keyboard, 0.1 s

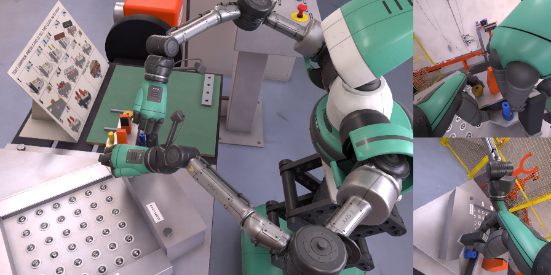R -90 718 679, -20 98 -3, 2 -2 -100, 11, tips 15 26 124, 16 58 126, 6 46 64, -10 43 56, -23 41 51. L -158 764 615, -28 88 39, 96 29 3, 51, tips 16 -13 124, 24 -79 126, 6 -79 127, -10 -43 56, -23 -42 51. Base. Camera 951, 5 73 68, 100 -7 0

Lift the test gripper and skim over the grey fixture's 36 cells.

R> d1 w2 x11 L> d1 w3 x15 B 1 1 0.1
